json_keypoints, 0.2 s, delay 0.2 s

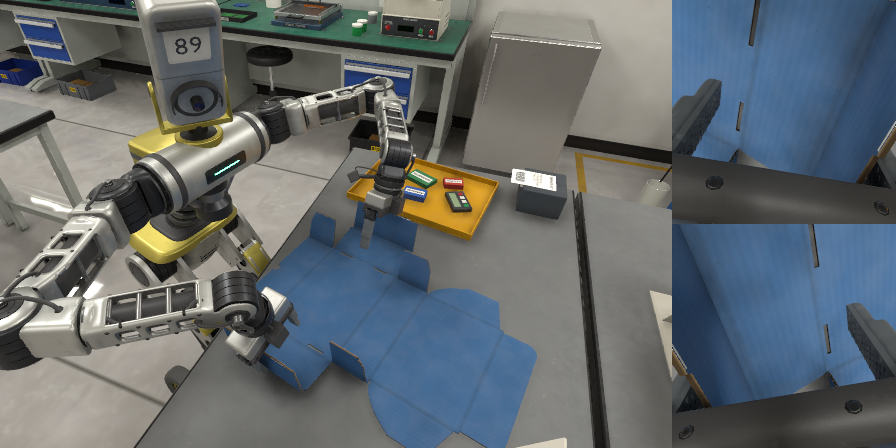R 413 -202 45, 0 33 -94, 0 94 33, 91. L 410 156 45, 0 -33 -94, -1 94 -33, 91. Base. Camera 752 -517 702, -43 64 -64, 83 56 1
{"right": {"points": [412.7, -241.7, 158.7, 413.0, -254.5, 27.1, 412.6, -149.6, 63.8]}, "left": {"points": [410.0, 196.1, 158.1, 409.9, 208.4, 26.4, 410.7, 103.6, 63.6]}, "base": [0.0, 0.0, 0.000]}

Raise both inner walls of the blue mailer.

{"right": {"points": [412.3, -216.2, 200.7, 412.9, -227.2, 69.1, 412.2, -123.8, 106.4]}, "left": {"points": [410.5, 171.1, 199.4, 410.6, 181.4, 67.8, 411.2, 78.2, 105.7]}}
